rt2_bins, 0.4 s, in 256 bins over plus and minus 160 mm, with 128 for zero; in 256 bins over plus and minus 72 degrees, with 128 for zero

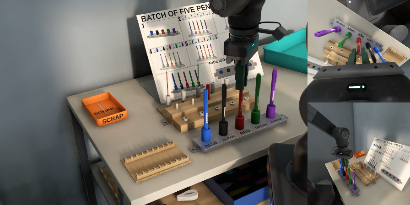R 240 -220 150, 0 0 -100, 31 95 0, 15. Camera 257 629 550, 22 -85 -47, -97 -21 -7

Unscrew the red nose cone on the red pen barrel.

0 128 128 129 128 128 129 240
